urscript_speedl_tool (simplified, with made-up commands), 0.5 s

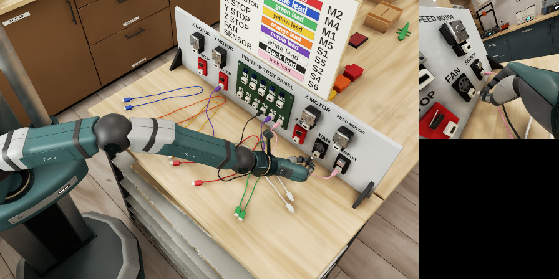R 295 953 659, 62 47 63, 69 5 -72, 1, tips 15 35 125, 16 57 125, 7 45 63. Base. Camera 1009, -1 78 62, 100 1 0

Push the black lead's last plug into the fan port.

speedl(in_tool([0.010, 0.000, 0.018, 0.00, 0.00, 0.00]), a=5)
rq_move(255)
set_thumb([0.000, 0.000, 0.000])
set_index([0.000, 0.000, 0.000])
set_middle([0.000, 0.000, 0.000])
set_base([0.000, 0.000, 0.000])
